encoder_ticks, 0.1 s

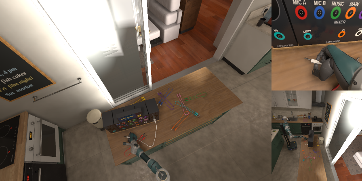R joints 39 70 -59 84 -144 32 -79, 611 -445 848, 43 35 -83, 63 -78 0, 3, tips 17 33 107, 18 58 109, 7 43 74, -10 40 66, -21 39 60. Torso joints 708. Base. Camera 232 -494 2213, 49 -23 -84, -61 -78 -14
2491,2845,1380,3006,412,2413,1146,3,17,33,107,18,58,109,7,43,74,-10,40,66,-21,39,60,708,0,0,2048

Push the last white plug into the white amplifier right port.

2489,2842,1381,3004,409,2412,1149,0,18,37,104,19,53,106,7,43,73,-10,40,64,-21,39,59,708,0,0,2048
